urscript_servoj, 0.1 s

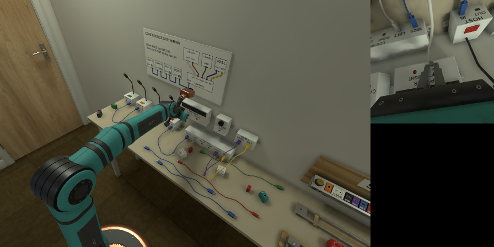R joints -22 3 102 -16 30 21, 792 260 179, 71 14 -68, -19 98 0, 11. Base. Camera 180 -367 880, 53 54 -65, 74 -67 5
servoj([-0.3790, 0.0439, 1.7868, -0.2712, 0.5149, 0.3656])
rq_move(230)
set_base([0.000, 0.000, 0.0000])

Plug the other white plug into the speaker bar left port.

servoj([-0.3760, 0.0561, 1.7722, -0.2662, 0.5157, 0.3586])
rq_move(255)
